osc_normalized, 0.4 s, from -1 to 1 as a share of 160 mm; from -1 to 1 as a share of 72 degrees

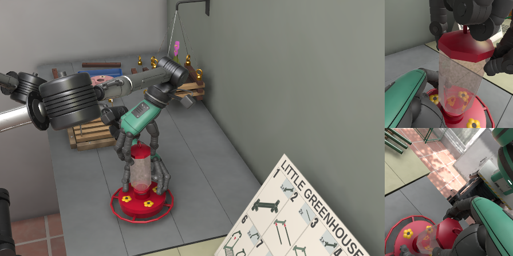R 487 -140 165, 2 3 -100, -98 -22 -3, 47, tips 19 16 125, 25 77 125, 6 79 125, -10 43 56, -22 41 51. L 492 -134 51, -30 -59 -75, -85 52 -8, 77, tips 15 0 124, 23 -93 125, 5 -92 125, -10 -40 66, -22 -39 59. Base. Camera 234 -1127 881, 31 79 -53, 93 -36 2

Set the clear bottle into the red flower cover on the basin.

[0.006, -0.003, 0.001, 0.002, 0.010, -0.636, 0.33, -0.008, -0.001, -0.005, -0.003, 0.010, 0.006, 0.004, 0.006, 0.006, 0.000, 0.000, 0.000, 0.000, 0.000, 0.000, 0.000, 0.000, 0.000, 0.000, 0.000, 0.000, -0.56, -0.005, -0.006, 0.003, 0.000, 0.000, 0.000, 0.002, -0.008, -0.001, 0.000, 0.000, 0.000, 0.000, 0.000, 0.000, 0.000, 0.000, 0.000]
